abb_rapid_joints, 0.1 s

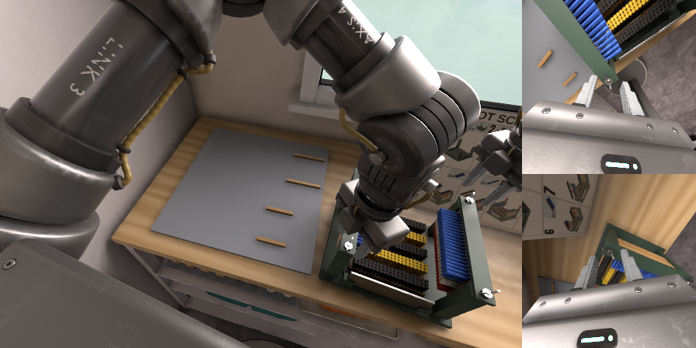R joints 111 28 -119 83 -74 21 16, 598 -283 204, 0 0 -100, -80 -60 0, 42. L joints 123 -12 -116 110 -49 20 -16, 384 -50 193, 0 0 -100, -73 -68 0, 42. Torso joints 737. Base. Camera 123 29 629, 61 25 -76, 38 -93 0
T_ROB_R: MoveAbsJ [111.2,27.9,-118.5,82.6,-74.2,20.6,16.0], vmax, fine, tool0;
T_ROB_R: g_MoveTo 41.7;
T_ROB_L: MoveAbsJ [122.7,-11.7,-115.8,110.0,-48.7,19.7,-15.6], vmax, fine, tool0;
T_ROB_L: g_MoveTo 42.5;
Set_torso [736.5];
Set_base [0.0,0.0,0.0];

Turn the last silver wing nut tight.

T_ROB_L: MoveAbsJ [126.7,-9.8,-112.7,109.9,-50.1,24.5,-15.9], vmax, fine, tool0;
T_ROB_L: g_MoveTo 80.5;
Set_base [0.1,0.0,0.0];
